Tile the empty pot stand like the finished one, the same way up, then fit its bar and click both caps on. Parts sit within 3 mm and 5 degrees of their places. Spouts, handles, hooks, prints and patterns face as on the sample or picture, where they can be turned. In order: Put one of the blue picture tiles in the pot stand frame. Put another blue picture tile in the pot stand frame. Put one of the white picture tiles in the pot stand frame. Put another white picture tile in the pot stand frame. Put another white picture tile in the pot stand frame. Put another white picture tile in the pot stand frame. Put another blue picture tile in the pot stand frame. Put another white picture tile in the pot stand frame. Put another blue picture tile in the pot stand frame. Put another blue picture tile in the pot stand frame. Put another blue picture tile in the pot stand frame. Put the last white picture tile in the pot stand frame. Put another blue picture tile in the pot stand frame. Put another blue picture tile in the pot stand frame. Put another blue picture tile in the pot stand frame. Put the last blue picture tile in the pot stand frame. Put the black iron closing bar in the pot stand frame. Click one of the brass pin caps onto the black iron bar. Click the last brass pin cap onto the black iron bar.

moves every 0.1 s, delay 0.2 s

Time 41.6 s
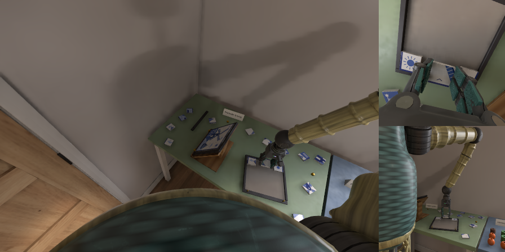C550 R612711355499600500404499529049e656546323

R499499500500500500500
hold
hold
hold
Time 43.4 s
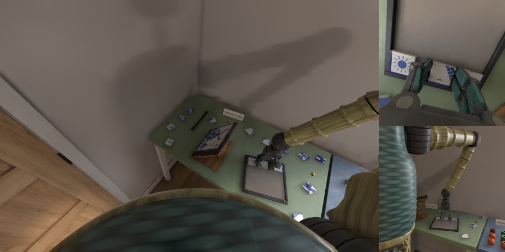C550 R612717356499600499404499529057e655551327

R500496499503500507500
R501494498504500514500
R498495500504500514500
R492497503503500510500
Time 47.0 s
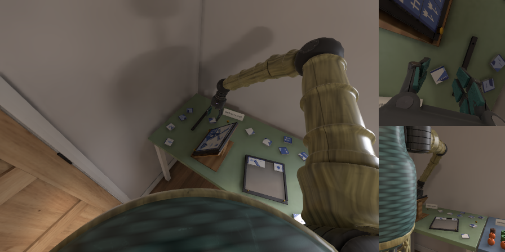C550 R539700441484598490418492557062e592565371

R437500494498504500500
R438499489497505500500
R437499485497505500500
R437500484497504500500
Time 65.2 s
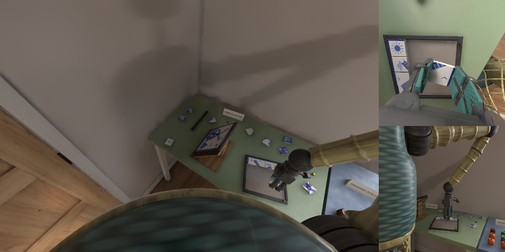C550 R610700324500600499441499419049e669540298

R485500522501535501500e516544479
R486500521501533501500e510534489
R487501520501532500500e496511515
R486504521500531500500e483490539
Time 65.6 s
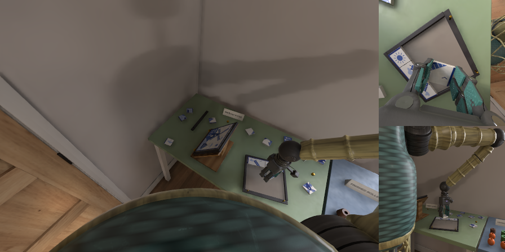C550 R603700335500600499405499468049e678561289

R484508521500530501500e483495537
R485513519501528500500e487505530
R489516513501523500500e490512523
R493517509501516501500
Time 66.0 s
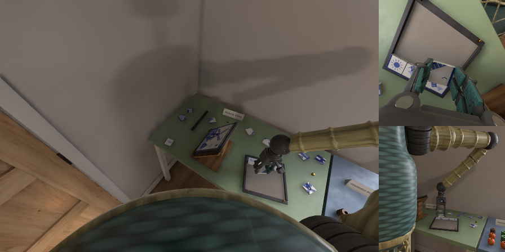C550 R598704344500600499401500512049e671560304

R496516506501509501500
R498510503
R499504500500501500500
R499501499
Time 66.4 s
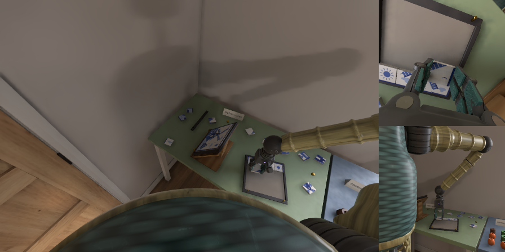C550 R596710347499600500404499528049e668564310

hold
R500500499
hold
hold
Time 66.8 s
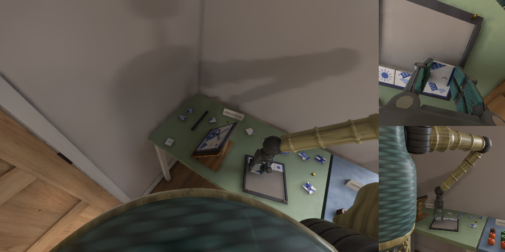C550 R596711347499600500404499528049e668564311

hold
hold
hold
R500504500
R500508500
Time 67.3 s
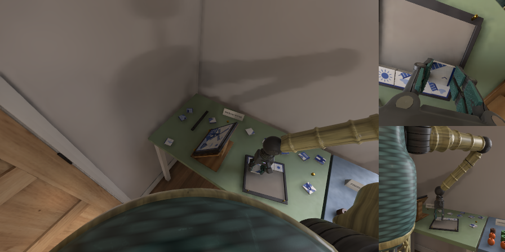C550 R596711347499600500404499528049e668564311

R500509501
R500508502500500499500
R500505503
R500504503
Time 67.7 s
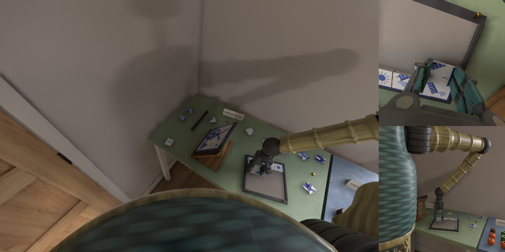C550 R596714347499600499404500528049e666565314

R500503502
R500502500500500500510
R500501500500500500506
hold
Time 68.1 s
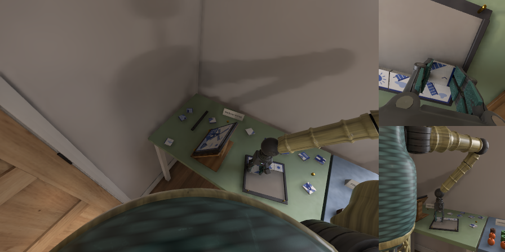C550 R596716348500600499404500528049e665566316

hold
R500499499501500501500
R501497499503500508500
R501495499504500514500
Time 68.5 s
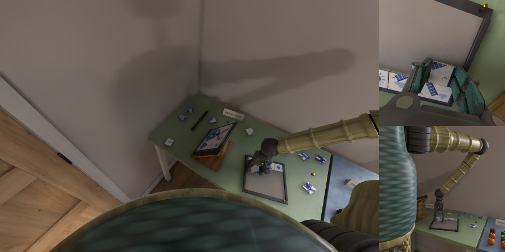C550 R596716348500600499404500528056e666566315

R497496500504500514500
R492498503503500510500
R489499504502500505500
R489499503
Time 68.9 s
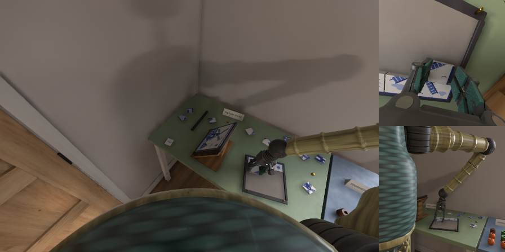C550 R595715349482598505406482528056e672568304

R492499500500500500500
R496499500
hold
R500500501
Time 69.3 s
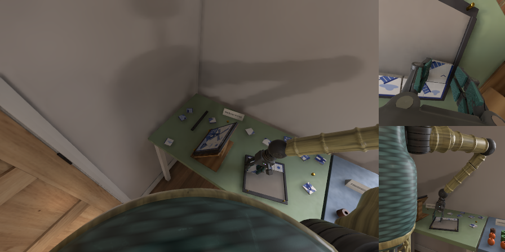C550 R592715349480598505406479528056e672568305

hold
hold
R498499500
R499499500
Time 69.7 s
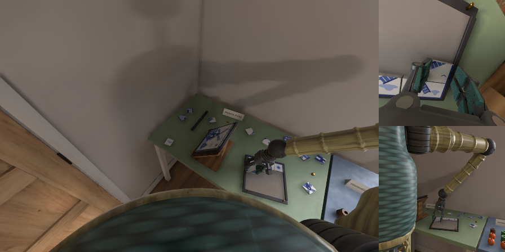C550 R592715349480598505406479528056e671568305

R500499500
R502499499
R502497498
R501494499
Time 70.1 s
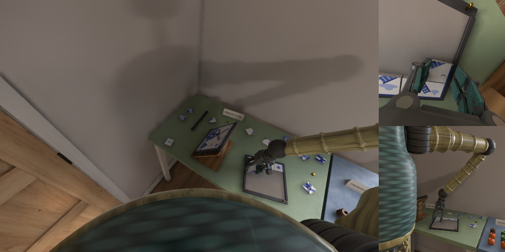C550 R592715349480598506406479528056e672568305

R499489500500499500500
R496480501499497500500
R492469503499494500507
R485458506499489499500
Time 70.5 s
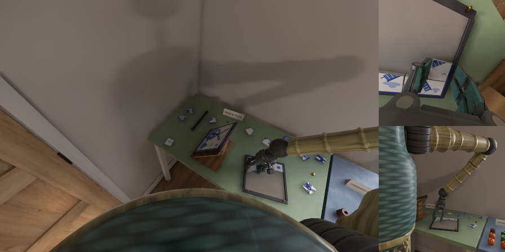C550 R593711349480598505406479527056e673566301

R478451509498483499500e493473507
R470448513497477498500e485464521
R464448516497473498500
R460448517497470497500
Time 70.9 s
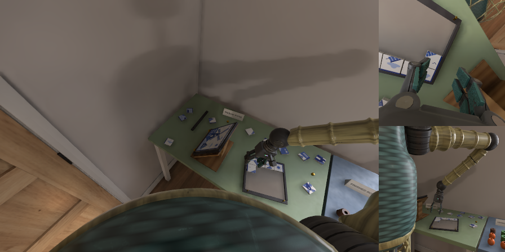C550 R587696352480598501403480512062e673559301

R457450517498468497500
R455452518498467497500
R453456518498467497500
R449461520498466497500
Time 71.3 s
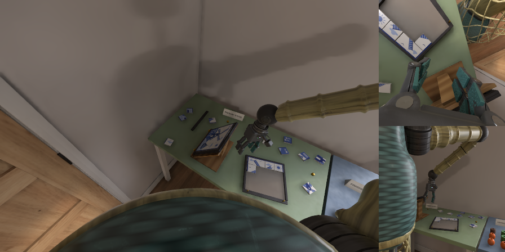C550 R572674359486599490406484470063e660542316

R446468521499466497500
R442477522499466497500
R439486522500466497500
R438494522501466497500
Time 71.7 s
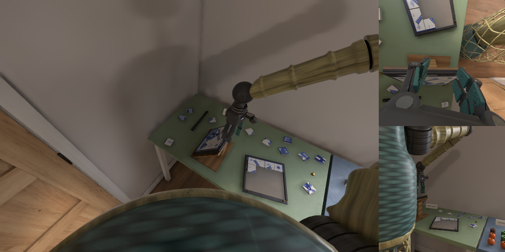C550 R548656369500599484436488424063e631527339

R440502522501466497500
R441510522502466497500
R443519521503466498500
R446527520503466498500
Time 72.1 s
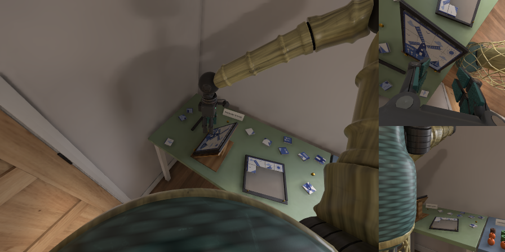C550 R523654379513598487481490402062e602526357

R450534519503466498500
R453539518504467499500
R456543517505467500500
R458545516505467500500
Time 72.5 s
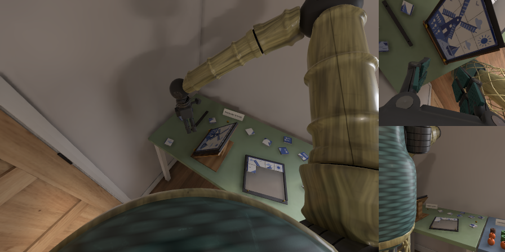C550 R500666388521598499531493405063e575536368

R460547516504468500500
R462547516504470501500
R466547515505472501500
R472545513504476501500
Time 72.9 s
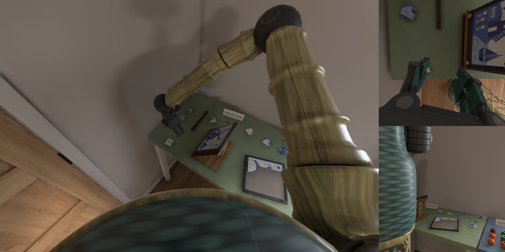C550 R481686395518597513572496431062e556551374

R480540510503482501500
R488533507503488502500
R495524504502493502500
R500514502
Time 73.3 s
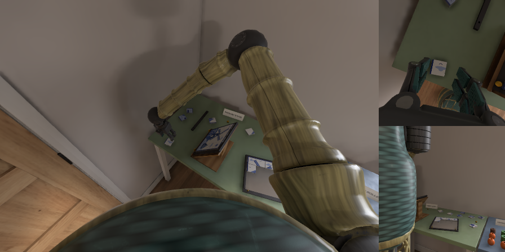C550 R470702399513597521589498455063e546561375

R502507502
hold
hold
hold
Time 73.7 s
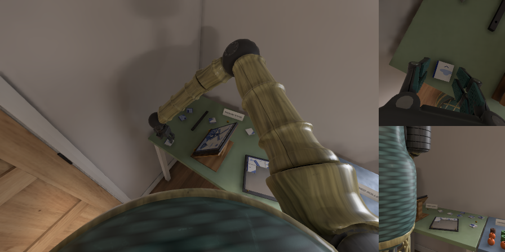C550 R469710400510597523592500461063e544567376

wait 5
R500500499
hold
hold
hold
R504508502500501499500
